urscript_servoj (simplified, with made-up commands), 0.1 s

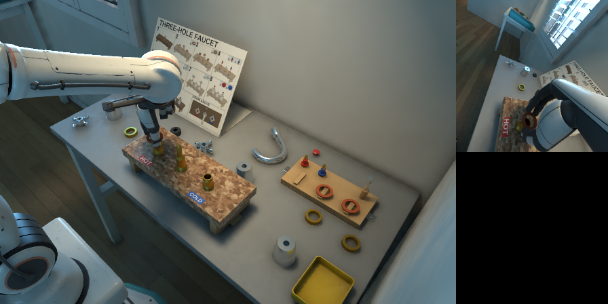R joints 4 -8 123 24 66 -106, 479 105 156, -1 1 -100, 46 89 0, 39, tips 22 35 176, 34 95 178, 9 97 178, -14 61 79, -31 59 72. Torso joints 392. Base. Camera 86 -519 777, 54 47 -70, 66 -76 -1
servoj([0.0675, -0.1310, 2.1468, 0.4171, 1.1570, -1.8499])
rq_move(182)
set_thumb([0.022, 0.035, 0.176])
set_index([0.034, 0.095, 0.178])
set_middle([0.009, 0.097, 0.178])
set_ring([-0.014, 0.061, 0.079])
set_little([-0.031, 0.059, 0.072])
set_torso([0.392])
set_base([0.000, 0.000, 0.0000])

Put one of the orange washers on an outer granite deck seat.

servoj([0.0687, -0.1251, 2.1553, 0.4277, 1.1446, -1.8588])
rq_move(209)
set_thumb([0.023, 0.045, 0.174])
set_index([0.033, 0.089, 0.177])
set_middle([0.009, 0.092, 0.176])
set_ring([-0.015, 0.061, 0.079])
set_little([-0.030, 0.059, 0.073])
set_base([0.000, 0.000, 0.0001])
